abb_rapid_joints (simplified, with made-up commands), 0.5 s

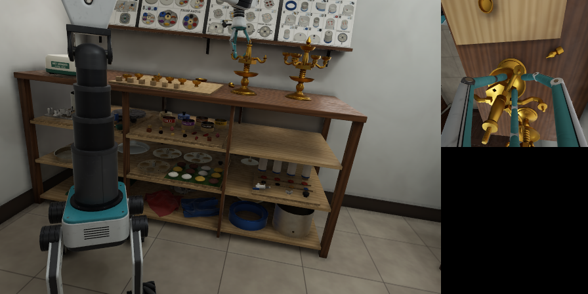R joints 61 82 -47 56 -108 106 -146, 388 -733 990, -16 -4 -99, 44 -90 -4, 37, tips 0 -26 200, 21 12 199, -21 12 199. Torso joints 375. Base. Camera -1089 -61 1016, 87 -37 -33, -35 -93 10
MoveAbsJ [60.9,81.9,-46.6,56.4,-107.5,105.6,-145.9], v10, fine, tool0;
g_MoveTo 36.9;
Set_thumb [0.0,-26.4,199.7];
Set_index [20.8,12.2,199.5];
Set_middle [-20.7,12.2,199.1];
Set_torso [374.9];
Set_base [0.0,0.0,0.0];

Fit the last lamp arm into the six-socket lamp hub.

MoveAbsJ [64.2,80.9,-45.6,55.8,-110.4,108.9,-146.5], v40, fine, tool0;
g_MoveTo 36.8;
Set_thumb [0.0,-24.9,199.8];
Set_index [20.8,12.4,199.5];
Set_middle [-21.5,12.1,199.1];
